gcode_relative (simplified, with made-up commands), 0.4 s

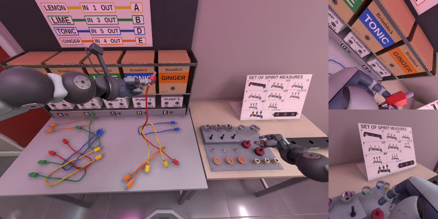R 408 -411 187, 52 37 -77, 58 -82 0, 16, tips 12 19 104, 13 60 106, 5 37 62, -8 34 56. L 483 52 427, 34 -94 -5, -64 -27 72, 6, tips 12 -26 104, 13 -52 105, 6 -38 53, -8 -37 46. Base. Head 0 45. Camera 134 -1 648, 71 0 -71, 0 -100 0

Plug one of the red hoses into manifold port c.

T1 G91 G1 X0.0 Y0.0 Z0.0 A0.0 B0.0 C0.0 S16.1
T2 G91 G1 X-7.7 Y29.6 Z69.4 A-7.1 B4.2 C10.1 S0.0
T2 M100 (thumb) 1.6 -10.9 -6.3
T2 M100 (index) 2.6 11.4 -7.5
